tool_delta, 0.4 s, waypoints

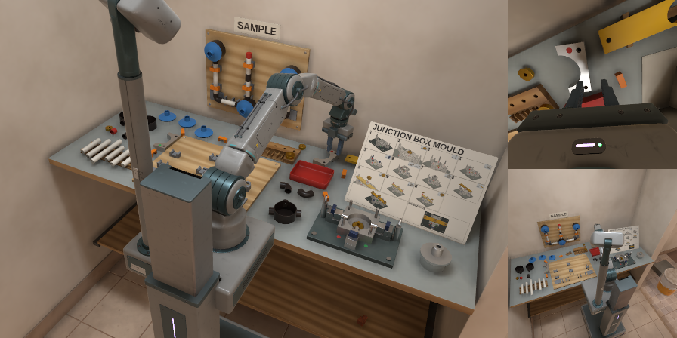R 355 942 1458, 0 100 -2, 75 -1 -66, 33. Base. Camera 1868, 2 58 81, 100 -4 0

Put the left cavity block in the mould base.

R515490504500501496500 B500500500
